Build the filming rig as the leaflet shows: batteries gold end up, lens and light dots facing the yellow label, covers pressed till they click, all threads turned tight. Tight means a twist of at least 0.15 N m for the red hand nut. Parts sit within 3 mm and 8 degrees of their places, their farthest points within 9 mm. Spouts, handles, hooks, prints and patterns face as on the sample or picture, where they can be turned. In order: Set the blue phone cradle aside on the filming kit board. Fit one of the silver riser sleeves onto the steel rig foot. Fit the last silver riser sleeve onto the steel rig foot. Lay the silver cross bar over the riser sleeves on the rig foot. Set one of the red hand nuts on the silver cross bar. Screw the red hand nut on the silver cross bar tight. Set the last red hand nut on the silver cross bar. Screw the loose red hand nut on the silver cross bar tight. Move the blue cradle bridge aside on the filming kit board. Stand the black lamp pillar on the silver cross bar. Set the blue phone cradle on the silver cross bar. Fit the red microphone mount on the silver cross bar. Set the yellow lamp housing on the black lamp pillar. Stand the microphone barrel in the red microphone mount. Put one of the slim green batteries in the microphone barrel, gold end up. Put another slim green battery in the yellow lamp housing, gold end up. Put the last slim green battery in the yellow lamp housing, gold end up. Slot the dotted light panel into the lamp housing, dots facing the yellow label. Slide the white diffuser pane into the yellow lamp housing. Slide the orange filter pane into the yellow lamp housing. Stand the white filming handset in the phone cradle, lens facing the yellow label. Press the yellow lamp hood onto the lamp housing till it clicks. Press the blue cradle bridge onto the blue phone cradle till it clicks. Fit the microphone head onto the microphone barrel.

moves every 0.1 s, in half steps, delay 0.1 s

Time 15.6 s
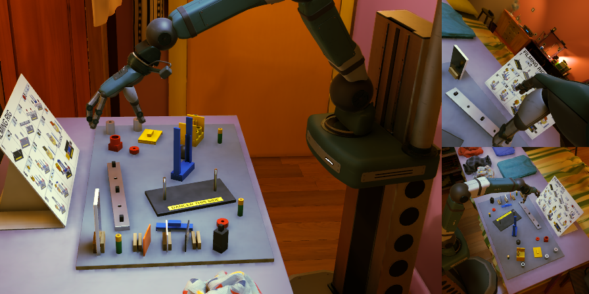C528 R440669597500600501404500472096t515488623i521606624m504606625e548589631

hold
R500496500
R500486500e500486500
R500474500e500472500
R500462500e500462500
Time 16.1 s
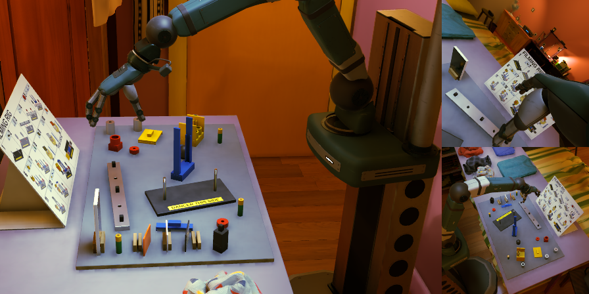C528 R440667597500600501404500472096t515488623i521606624m504606625e548588631

R501452502e502458501
R500448500e502456501
R500454500e500456500
R500456500e500456500
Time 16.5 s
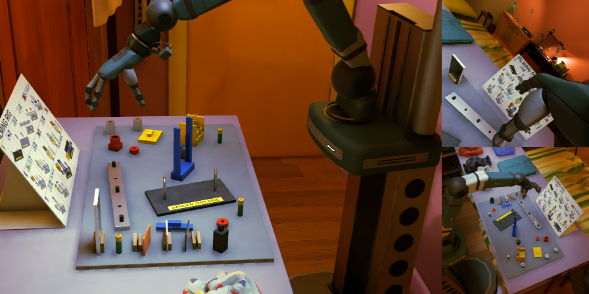C528 R440657597500600501404500472096t515488623i521606624m504606625e548580631

R500456500e500456500
R500456500e500458500
R500458500e500458500
R500460500e500458500
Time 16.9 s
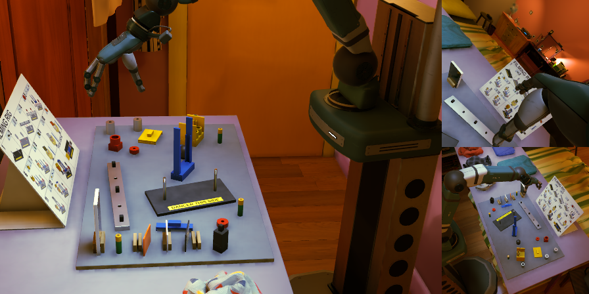C528 R440648597500600501404500472096t515488623i521606624m504606625e548570631

R500460500e500458500
R500458500e500458500
R500458500e500458500
R500458500e500458500
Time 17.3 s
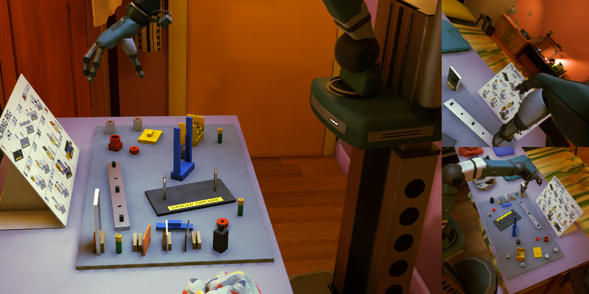C528 R440639597500600501404500472096t515488623i521606624m504606625e548561631

R500464500e498458501
R500474500e496462499
R500488500
hold
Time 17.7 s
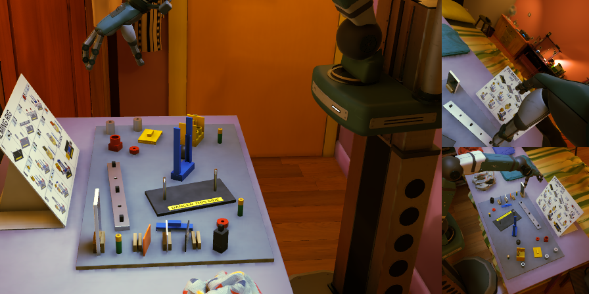C528 R440632597500600501404500472096t515488623i521606624m504606625e548552631

hold
hold
hold
R501498518500502500500
R504496536500506500500
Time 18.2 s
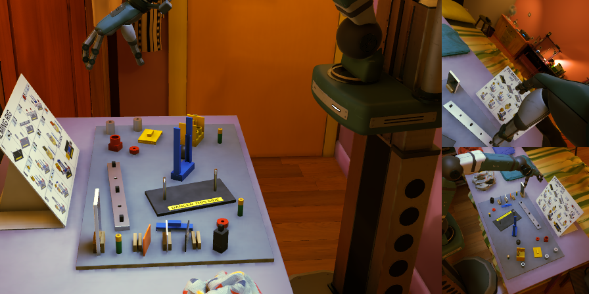C528 R440632597500600501404500472096t515488623i521606624m504606625e548552631

R509496558500510500500
R509498574500514500500
R510500591500516500500
R511500601500518500500
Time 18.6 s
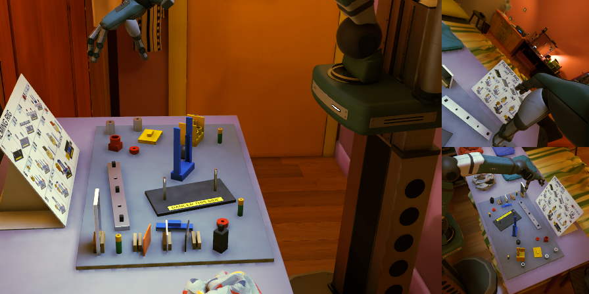C528 R441631608500600501402500479096t515488623i521606624m504606625e551550634

R515500608500520500500
R513498609500520500500
R513498609502520499500
R514500611502520499500
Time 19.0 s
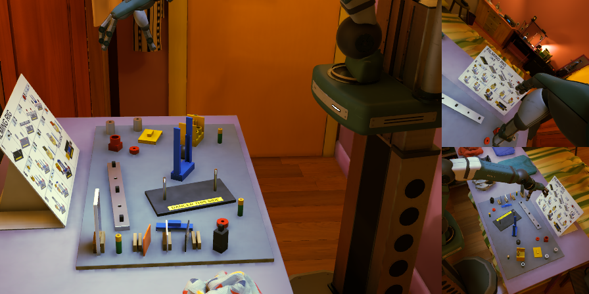C528 R444631630499600500400499493096t515488623i521606624m504606625e555547640

R514502611500522500500
R514500611500522500500
R514500611502522499500
R514500611502520499500
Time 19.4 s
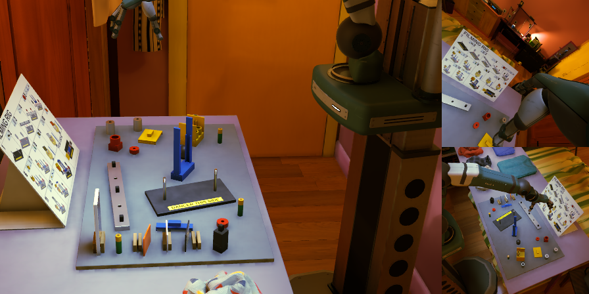C528 R447632652500600500400500509096t515488623i521606624m504606625e558546645

R514500611502520499500
R514500611500522500500
R514500611500522500500
R514500611500520500500
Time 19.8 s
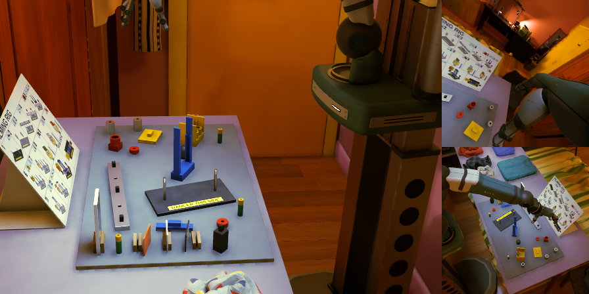C528 R450632675500600501403500525096t515488623i521606624m504606625e558546650

R516500610502520499500
R516502610502520499500
R515500606500518500500
R513500600500518500500
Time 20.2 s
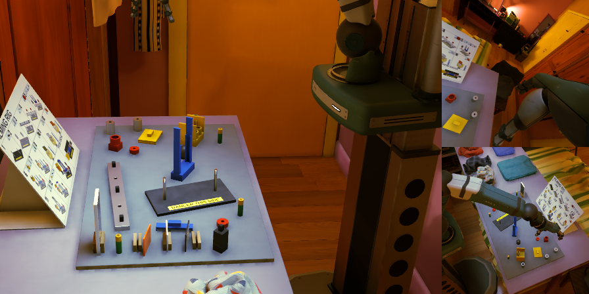C528 R453632698500600501408500539096t515488623i521606624m504606625e556548656

R514500592500516500500
R513500580502512499500
R510500564502510501500
R508500550501508502500
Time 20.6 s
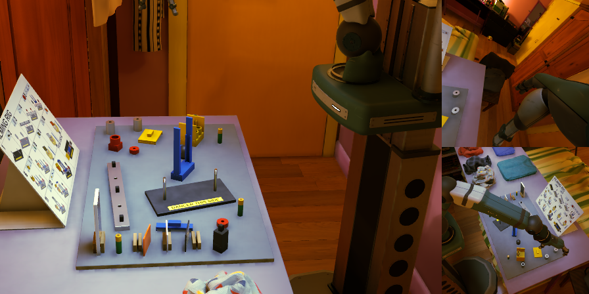C528 R455632717501600500413500550096t515488623i521606624m504606625e554551663

R507500529500504500500
hold
R501500502500500500500
hold
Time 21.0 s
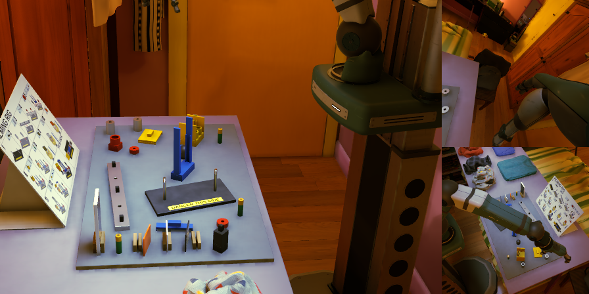C528 R456632723501600501415500553096t515488623i521606624m504606625e553552665

hold
B500500504
B499500510
B498500519
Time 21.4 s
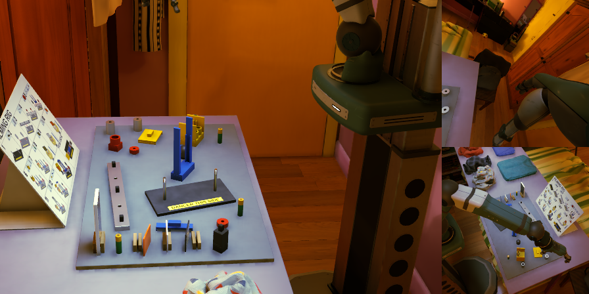C528 R456632722500600501415500553096t515488623i521606624m504606625e553552665

B497500527
R499498498 B496500534
B496500540
B495500547
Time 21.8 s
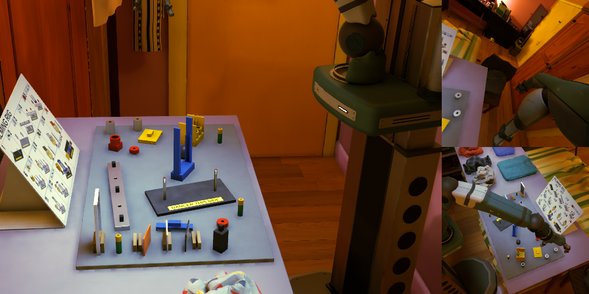C528 R451632710500600501411500545096t515488623i521606624m504606625e553552662

R499500498 B495500554
B494500559
B493500565
B492500569
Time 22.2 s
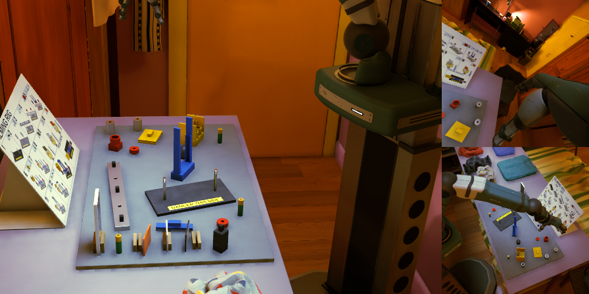C528 R445632685500600501405500530096t515488623i521606624m504606625e553552654

R502500499 B492499574
B492499577
B492499580
B492499582
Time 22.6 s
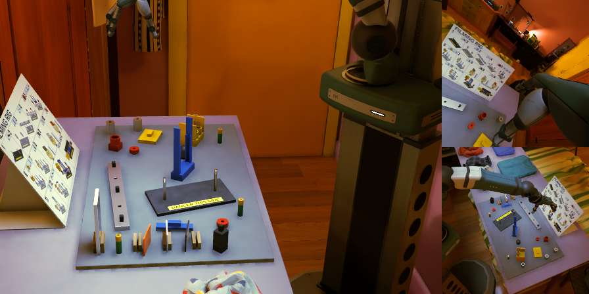C528 R443632650500600501400500508096t515488623i521606624m504606625e556552645

B491499584
B491499584
B491499585
B491499584
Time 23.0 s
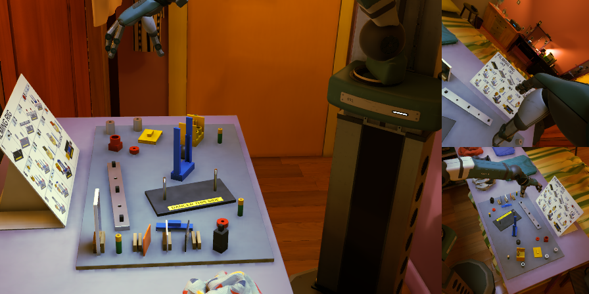C528 R451632611500600501401500483096t515488623i521606624m504606625e561552634

R499500498 B491499583
B492499581
B492499578
B492499575
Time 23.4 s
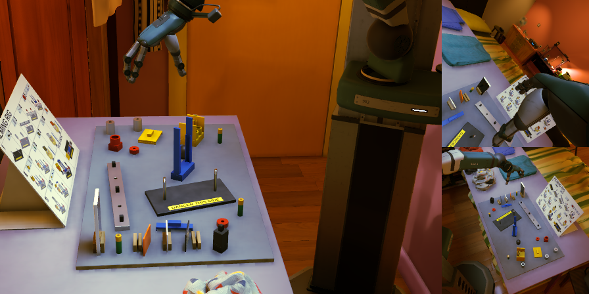C528 R468632576500600501409500459096t515488623i521606624m504606625e569552626

B493499571
B493499566
B494499561
R500500500 B494499556
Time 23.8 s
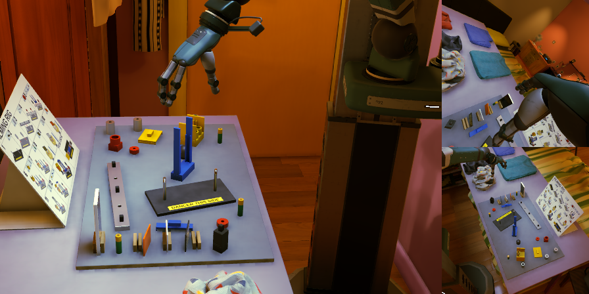C528 R488632551500600501419500441096t515488623i521606624m504606625e577552620

B495499550
R500500500 B496499543
B497499535
R500500500 B497499529
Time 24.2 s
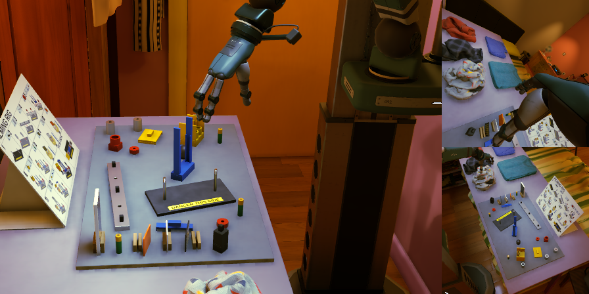C528 R505632536499600501428500430096t515488623i521606624m504606625e584552617

R498500501 B498500522
B499500514
R498500501 B499500506
B504500502
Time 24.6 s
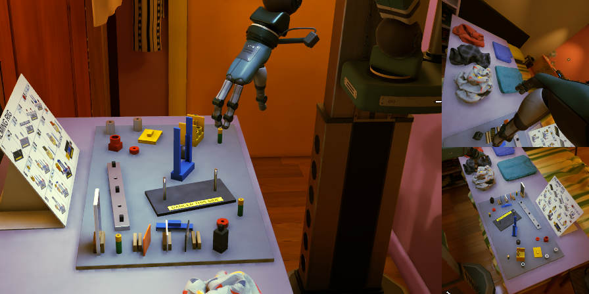C528 R512632531499600501433500426096t515488623i521606624m504606625e586552616

B513500500
B524500500
B534500502
B543500503
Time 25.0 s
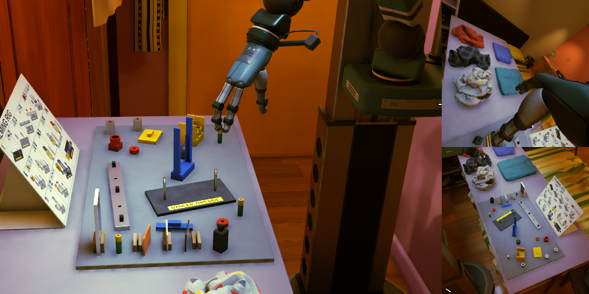C528 R512632525499600500432500427096t515488623i521606624m504606625e587552611

B551500503
B558500503
B563500502
B567500502
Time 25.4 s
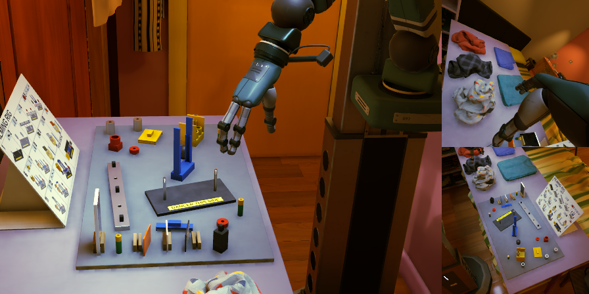C528 R515632502499600501432500426096t515488623i521606624m504606625e589552590

B568500501
B568500501
B566500501
B563500501
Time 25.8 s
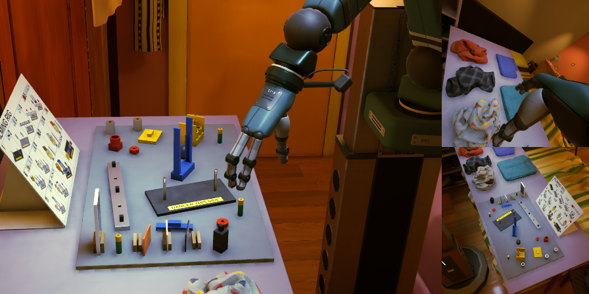C528 R518632473499600501432500426096t515488623i521606624m504606625e592552561

B558501501
B552501501
B543500500
B534500498
